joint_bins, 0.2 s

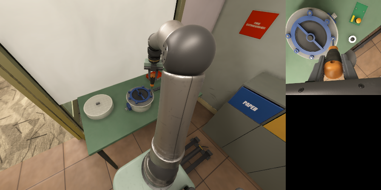R joints 41 13 14 100 -4 68 11, 448 -225 300, 0 -1 -100, -60 -80 1, 31. Torso joints 512. Base. Camera 2 110 723, 59 -34 -73, -50 -86 0

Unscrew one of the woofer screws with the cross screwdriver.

118 128 115 127 133 128 216 49 128 128 128 128
